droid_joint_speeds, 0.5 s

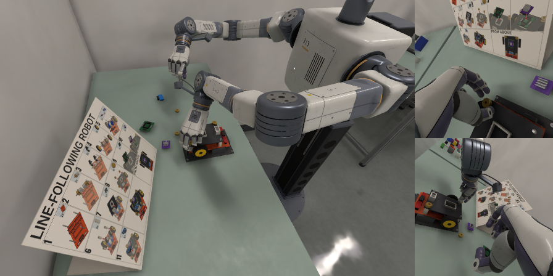R joints 49 59 -42 103 107 -59 -41, 538 -201 188, 12 31 -94, 35 87 34, 27, tips 17 18 106, 16 76 107, 6 44 74, -10 40 66, -22 39 59. L joints 92 12 -107 92 64 -98 135, 559 49 87, 1 -1 -100, -61 -79 0, 25, tips 15 -26 125, 24 -67 125, 6 -67 125, -10 -41 66, -21 -39 60. Torso joints 721. Base. Camera 646 549 657, -20 -65 -73, -97 25 4

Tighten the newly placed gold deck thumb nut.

[0.00, 0.00, 0.00, 0.00, 0.00, 0.00, -0.01, 0.72, 0.000, 0.000, 0.000, 0.000, 0.000, 0.000, 0.000, 0.000, 0.000, 0.000, 0.000, 0.000, 0.000, 0.000, 0.000, -0.04, -0.06, 0.04, -0.12, 0.09, -0.11, 0.14, 0.74, 0.000, 0.000, 0.000, 0.000, 0.000, 0.000, 0.000, 0.000, 0.000, 0.000, 0.000, 0.000, 0.000, 0.000, 0.000, 0.000, 0.000, 0.000, 0.000]
